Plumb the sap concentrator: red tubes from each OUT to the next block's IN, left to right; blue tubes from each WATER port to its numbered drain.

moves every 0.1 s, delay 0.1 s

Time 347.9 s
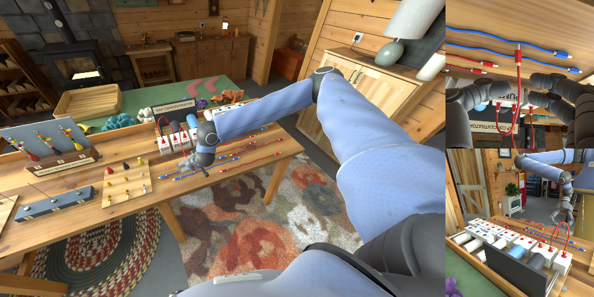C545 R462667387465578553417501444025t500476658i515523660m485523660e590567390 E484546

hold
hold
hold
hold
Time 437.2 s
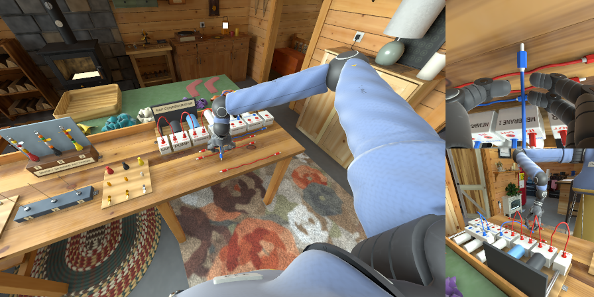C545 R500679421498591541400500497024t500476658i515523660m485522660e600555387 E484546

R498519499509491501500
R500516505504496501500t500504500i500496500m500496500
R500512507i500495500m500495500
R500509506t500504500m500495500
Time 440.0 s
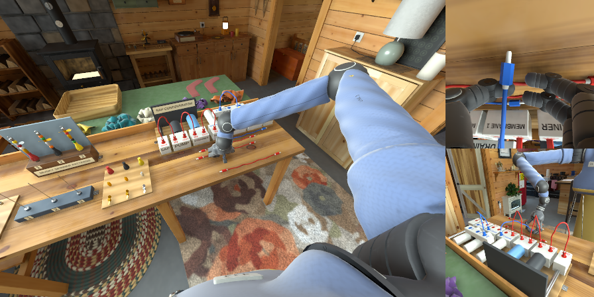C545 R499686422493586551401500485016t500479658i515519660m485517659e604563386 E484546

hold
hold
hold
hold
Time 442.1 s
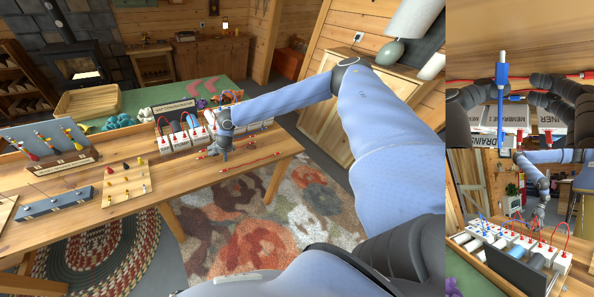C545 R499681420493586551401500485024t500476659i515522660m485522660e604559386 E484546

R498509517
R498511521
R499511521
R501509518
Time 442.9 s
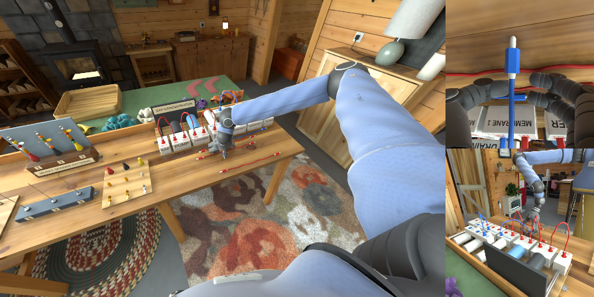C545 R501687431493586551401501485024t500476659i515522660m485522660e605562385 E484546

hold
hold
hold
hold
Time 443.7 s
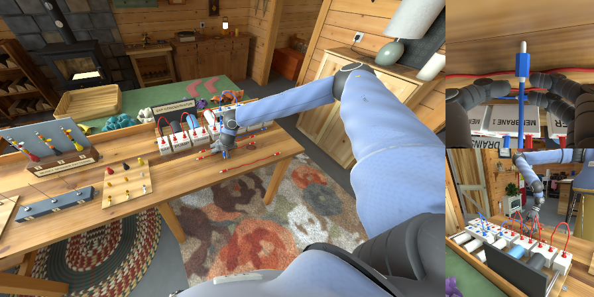C545 R503686430492584554401501484024t500476659i515522660m485522660e609563384 E484546

R501498485510497501500e506499499
R501500487508497501500e505499499
R501502493e503499500
R502505497502499501500e501498499
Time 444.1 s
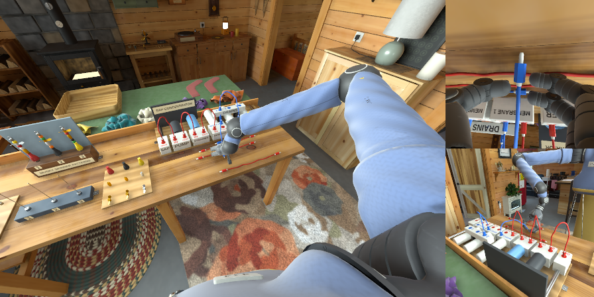C545 R503683424489576564402502480024t500476659i515522660m485522660e612563382 E484546

hold
R501504501
hold
Rt500506500i500496500m500496500
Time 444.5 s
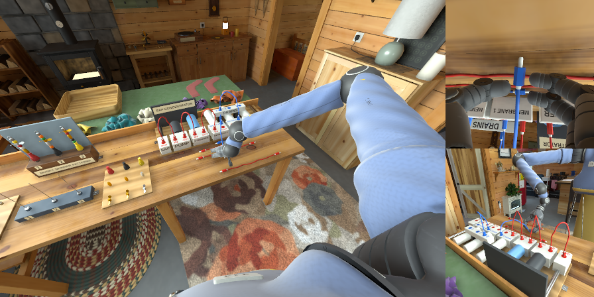C545 R504684423488575565402502479024t500476659i515522660m485522660e613564382 E484546

Ri500495500m500495500
Rt500506500i500495500
Ri500495500m500495500
Rt500503500i500495500m500495500
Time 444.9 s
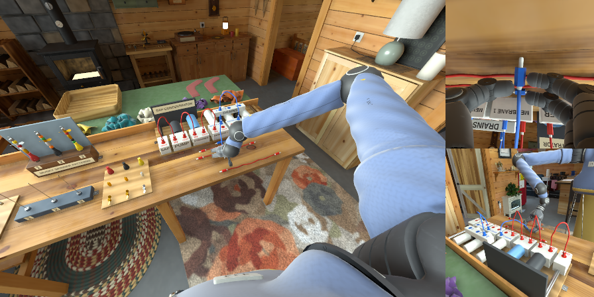C545 R503684423488575565402502479014t500481659i515518660m485518660e613564382 E484546

Ri500495500m500495500
Rt500498500i500501500m500495500
Ri500501500m500495500
Rm500495500
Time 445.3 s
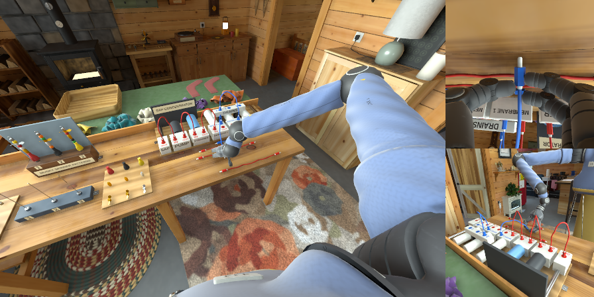C545 R503684423488575565402502479009t500482659i515515661m485513660e613564382 E484546

Rm500495500
Rm500495500
Rm500494500
Rt500502499i500499499m500499499
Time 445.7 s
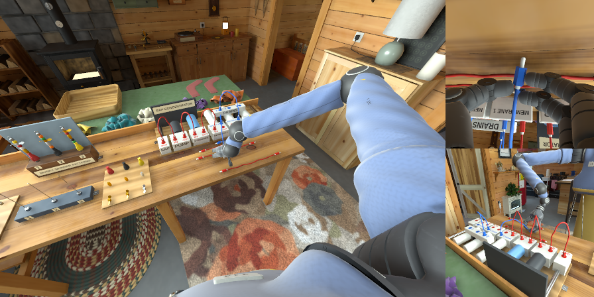C545 R503684423488575565402502479009t500480659i515516660m485508661e613564382 E484546

Rt500505498i500496498m500498498
hold
hold
Rt500504499i500497499
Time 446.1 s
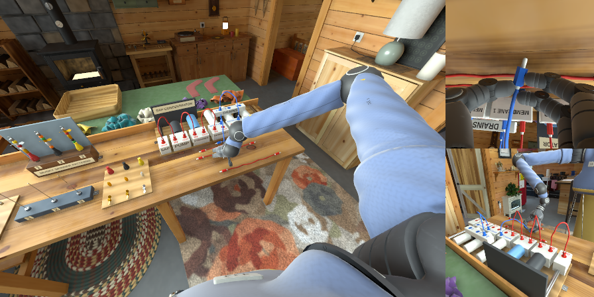C545 R503684423488575565402502479006t500482658i515515660m485506660e613564382 E484546

hold
Rm500498499
Ri500496499
hold
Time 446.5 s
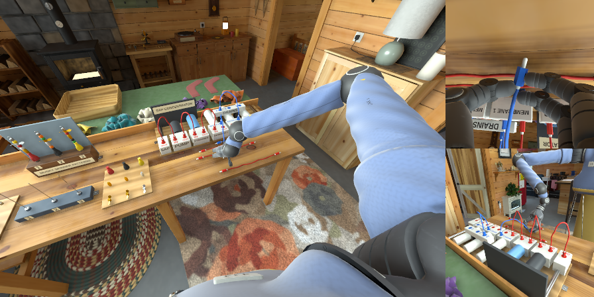C545 R503684423488575565402502479006t500483659i515515660m485506660e613564382 E484546

hold
R500500502
R501497503t500504498
R503492507500499501500
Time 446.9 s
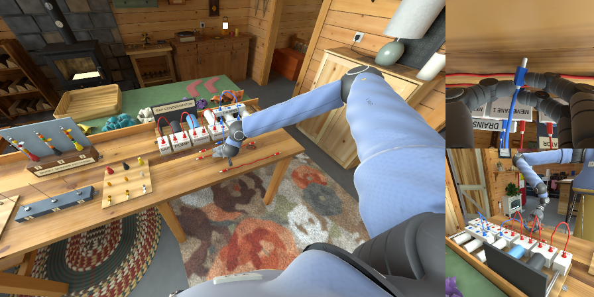C545 R503683423487575565402502479006t500483659i515515661m485506660e613564382 E484546

R506488512501497501500
R512484521503494502500
R517481529505491504500e543484479
R523480536507488505500e551485471
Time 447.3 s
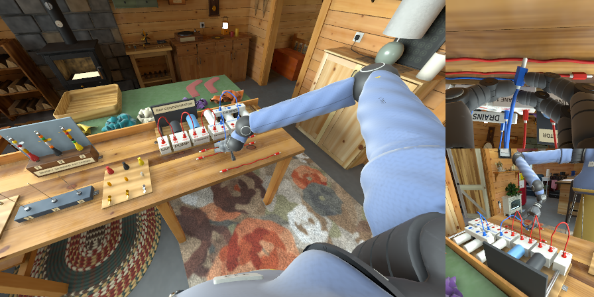C545 R507676430482572567404501474005t500483659i515515661m485506660e621561379 E484546

R527480542508485506500
R529478547510483507500
R531478550511482508500m500497499
R532477551511482508500
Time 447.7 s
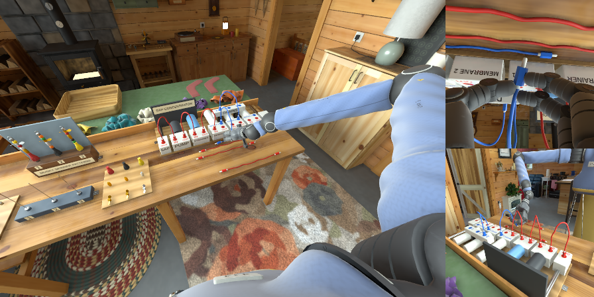C545 R517666447463562569411498454005t500483659i515515661m485506660e641558366 E484546

R531478550511483507500
R530478548511484507500
R530478548510484507500
R531478550510483507500
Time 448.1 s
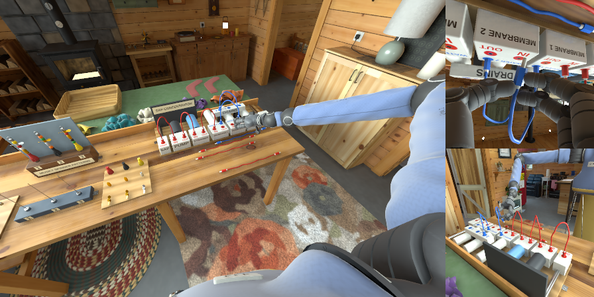C545 R529656467441547565425499434005t500483659i515515661m485506660e652559355 E484546

R531478552511483507500
R525481550510485506500
R515485547508487505500
R499491541506491504500
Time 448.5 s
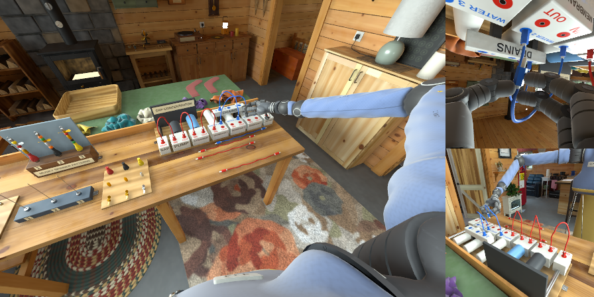C545 R540646487423533555443504418005t500483659i515515661m485506660e650563356 E484546

R484496534504495503500
R472502528502498502500e472505521
R465504525
R462506523
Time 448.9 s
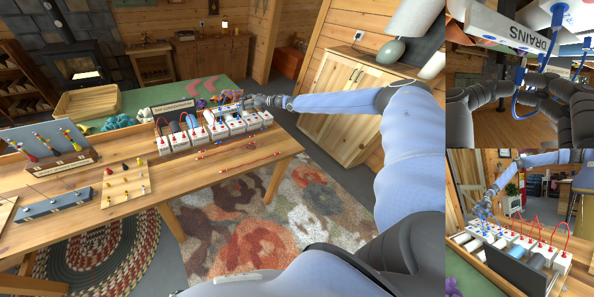C545 R532644500418528550450506414005t500483659i515515661m485506660e638568365 E484546

R462506523
R467505521
R474505518
R483505513t500505498i500496498m500497498
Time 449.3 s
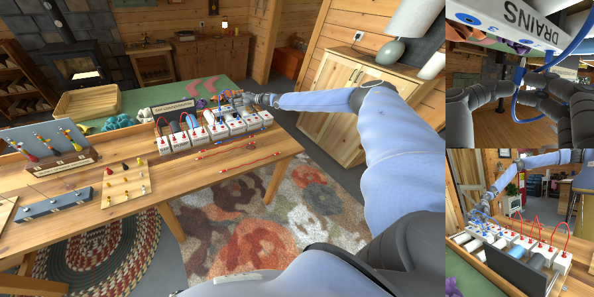C545 R517646509418528550450506414005t500483659i515514660m485506660e624572374 E484546

R491503508m500496498
R497503504i500496498
Rt500506497i500495498m500495497
hold
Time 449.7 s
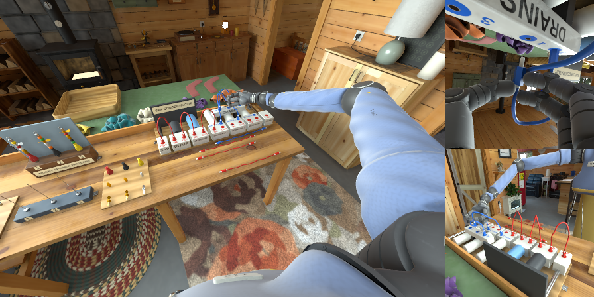C545 R513646512418528550449506414004t500483659i515514660m485506660e619574376 E484546

Rt500507497
Rt500507496i500494498m500494497
R500505500502500500500t500508496
R500508498504499501500i500493497m500493496
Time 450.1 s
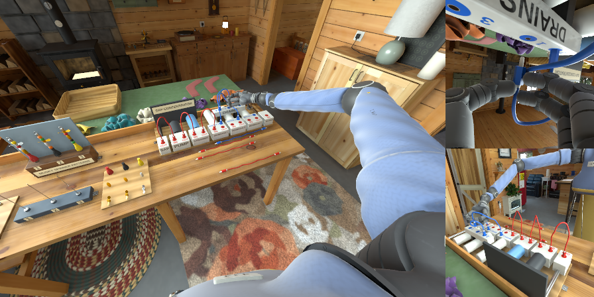C545 R513646512418528551449507414003t500484659i515513660m485506660e619574376 E484546

R501511497505499502500t500509495
R501513497505499502500i500492497m500492496e502504498
R501514499504500501500t500510495
R500513501502500501500i500492496m500492495
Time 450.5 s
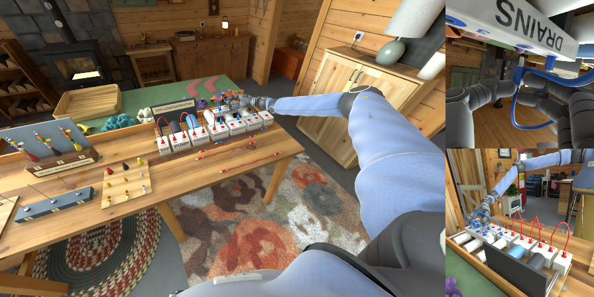C545 R513650510417523551450512414003t500484659i515513660m485505660e619578376 E484546

R500512501t500511494i500491495m500491495
R500510501t500512493
R501508501
R501507501
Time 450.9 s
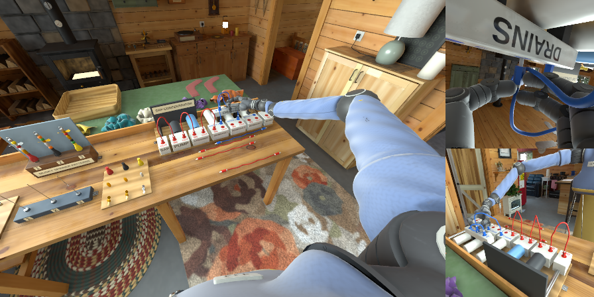C545 R513653510417522551450512414003t500484659i515513660m485505660e618581376 E484546

Rt500513493i500489495m500490494
Rt500513492i500489494
Rt500514492m500489493
Ri500488494
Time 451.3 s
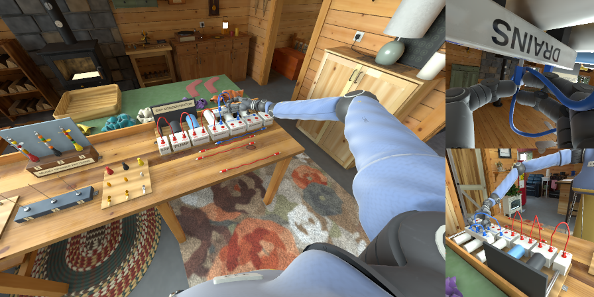C545 R514653510417522552450513414002t500484659i515513660m485505660e618582376 E484546

Rt500515491m500488493
R500507502i500487493
R500509502499500500500
R501512502498500501500t500516490i500486493m500488492
R501514502497500501500
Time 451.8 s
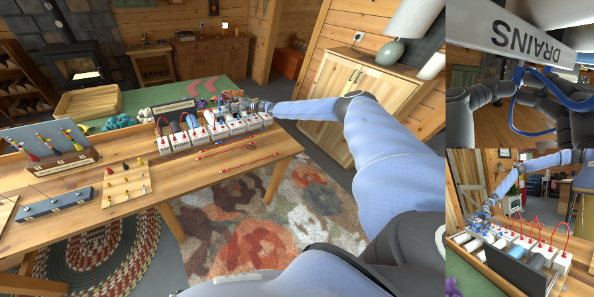C545 R514654511417522552450512414002t500484659i515513660m485504660e617582377 E484546

R501516502497501501500
R501516502497501501500t500517489i500485492m500487491
R501518501497501502500
R501520501497500502500t500518489m500486491
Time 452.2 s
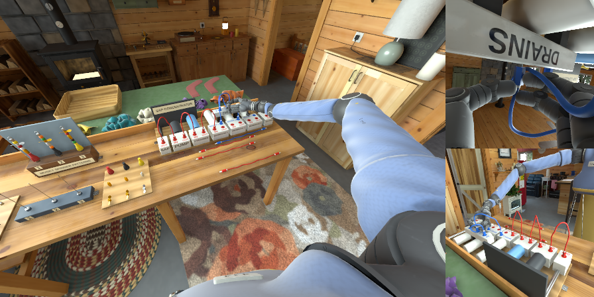C545 R514655512417522552449509414002t500484659i515513660m485504660e616584378 E484546

R501521502497500501500
Rt500519488i500484492
Ri500484491m500485490
Rt500520487
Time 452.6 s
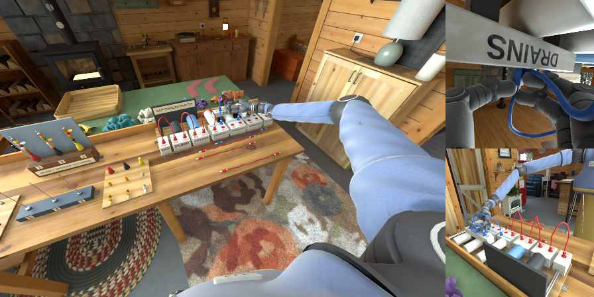C545 R514656513417522551449506414002t500484659i515513660m485504660e616586379 E484546

hold
R500511501
R500503502t500521486i500482490m500484489
R500500503
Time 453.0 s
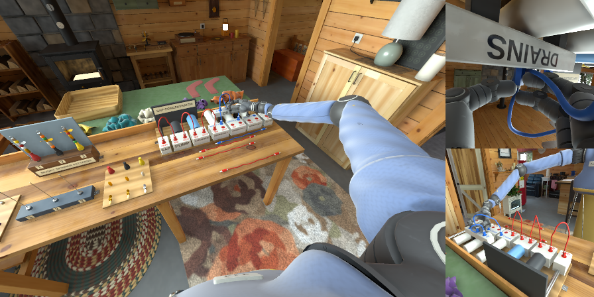C545 R515656514417522551449506414001t500484659i515513660m485504660e616586379 E484546

R500499502
Rt500522485i500481489m500483488
hold
hold
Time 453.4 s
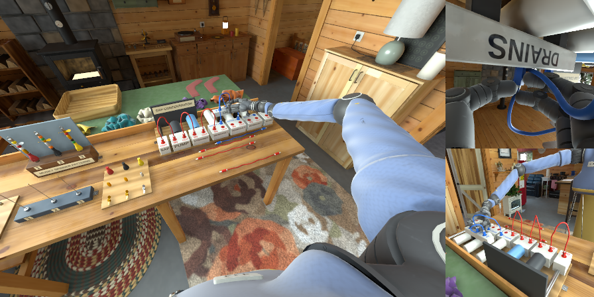C545 R514656511417523551449505414001t500485659i515514660m485504660e617584376 E484546

R500500499500500500500
hold
hold
hold
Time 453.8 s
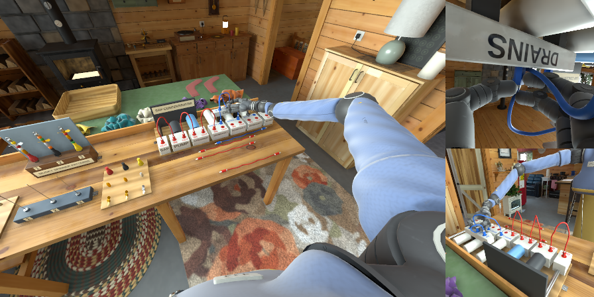C546 R514656510417523551448505414001t500485659i515513660m485504660e617583375 E484546

Ri500480489
R500500501t500515489i500487492m500491492
R500500502t500502497i500499498m500506498
R500500502501500501500t500492501i500508500m500517500
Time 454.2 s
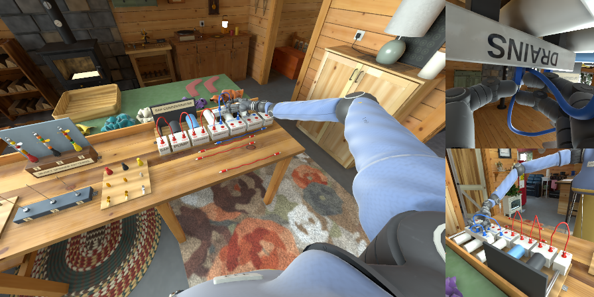C546 R513656509417523551449505414001t500485659i515513660m485504660e617583374 E484546

Rt500490501i500510500m500518500
Rt500490500i500511501m500515500
Rt500496499i500508500m500506500
R501505502499500500500i500505500
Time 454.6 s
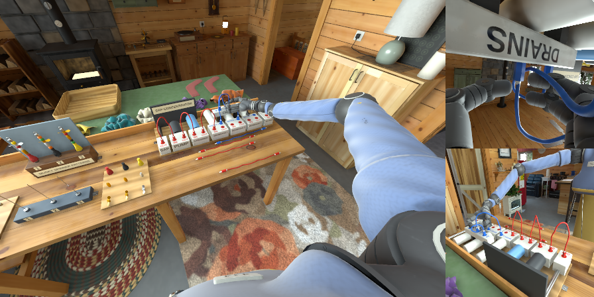C545 R513654510417521551449506414023t500476659i515522660m485522660e618583375 E484546

Rt500501500
hold
R503504502i500500501
R505502499i500499501
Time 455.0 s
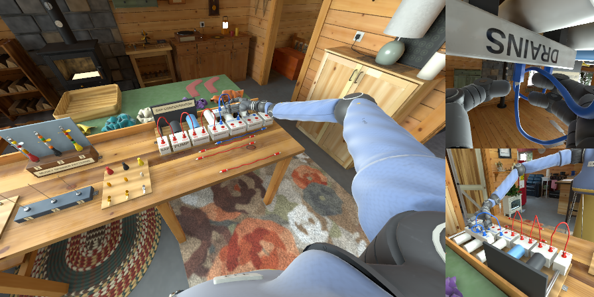C545 R514655511417522551449505414026t500476659i515526660m485523660e617584376 E484546

R508500496i500498501
R515498492i500498500
R524496487i500498500
R534496481i500498499
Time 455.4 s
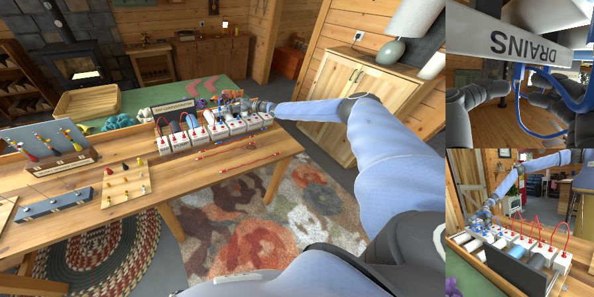C545 R517654508417522551448505415025t500476659i515524661m485523660e621582373 E484546

R540497478
R544498476e540482477
R546500475e539481476
R547501474499499499500i500498498e540481473
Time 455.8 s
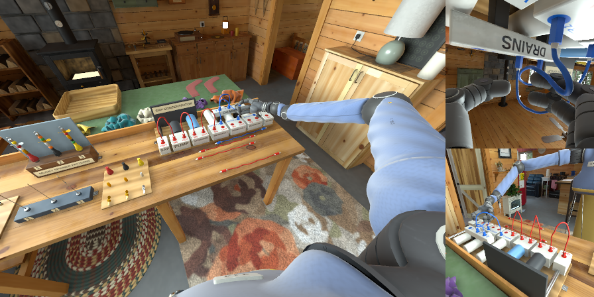C545 R532651499417522552448506415025t500476659i515523661m485523660e636577366 E484546

R546503473499498498500
R539505471499496493500
R528508471498493486500
R512511473497491479500i500501501e519463485
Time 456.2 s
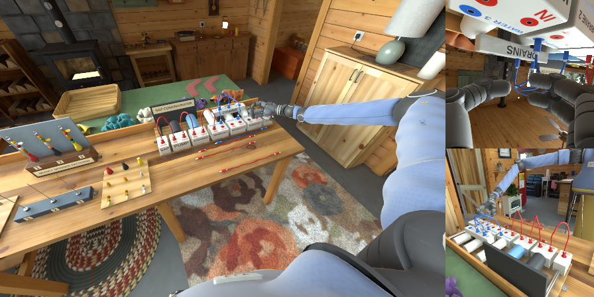C545 R550650487418526550450507414024t500476659i515521659m485523660e650570355 E484546

R501514474497489474500e511467491
R494516473496487471500e502471500
R492517473495487469500e494471508
R491517474495487468500e480461518
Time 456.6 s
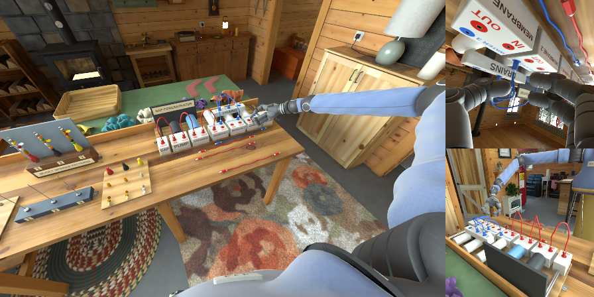C545 R551657474425555537467518407024t500476659i515522660m485523660e654560352 E484546

R490520473495486465500e466453528
R488522472495485462500e456460534
R488521471495486462500e449469536
R488521471495486463500e443477537
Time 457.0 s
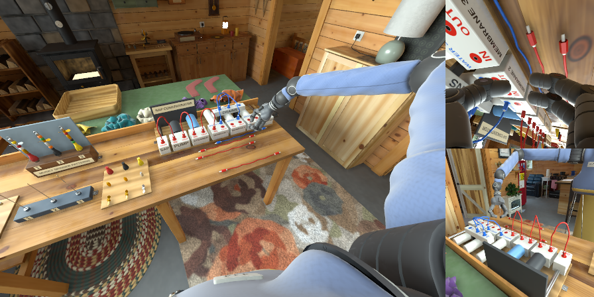C545 R547665461454586521496522402024t500476659i515522660m485523660e643546363 E484546

R488524471495486464500e437491538
R489524474495487466500e436505536
R491523479496490472500e442511530
R493520486497493479500
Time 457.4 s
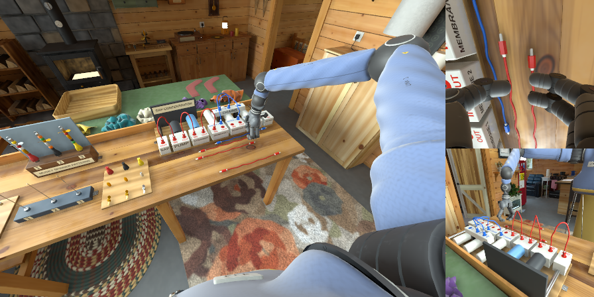C545 R544674448497599510524511403024t500476659i515522660m485523660e620544377 E484546

R497515493498496487500
R499511498499498494500
hold
hold
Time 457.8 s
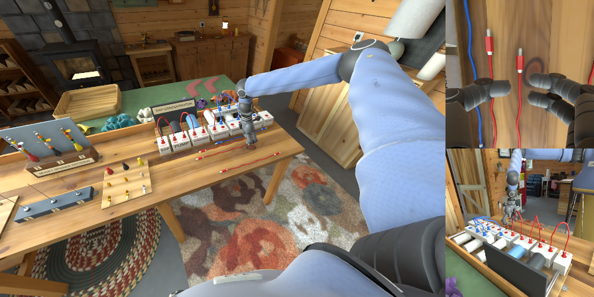C545 R543680444517598508532502405024t500476659i515522660m485523660e607547384 E484546

hold
hold
hold
hold
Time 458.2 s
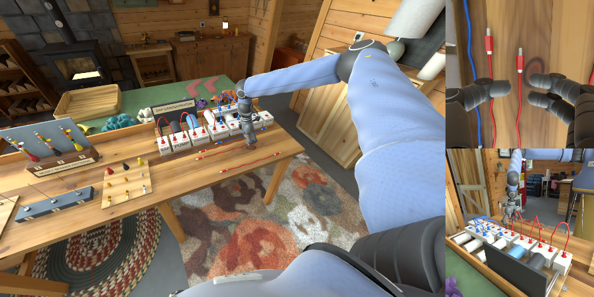C545 R543681444517598508532502405024t500476659i515522660m485523660e606548384 E484546

hold
R500502500
hold
hold
R504507503
